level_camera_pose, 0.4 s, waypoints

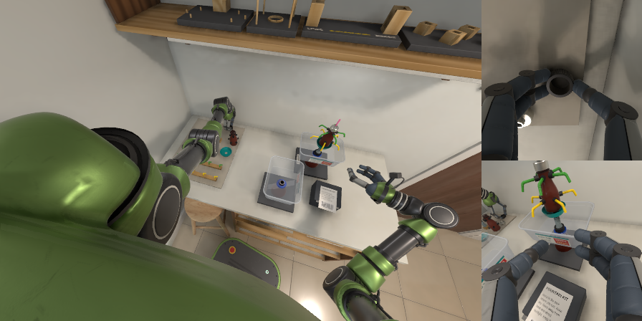R 466 564 322, -19 34 92, 98 12 16, 32, tips 0 -25 145, 12 24 147, -12 24 147. L -71 773 783, 0 100 0, 39 0 92, 26, tips 0 21 144, 12 -22 147, -12 -23 146. Base. Camera 800, 0 84 55, 100 0 0
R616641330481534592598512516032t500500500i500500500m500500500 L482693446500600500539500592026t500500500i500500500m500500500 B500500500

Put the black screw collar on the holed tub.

R617641330481534592598512516033 L484687444500600500542500591013t500482493i500515495m500514496
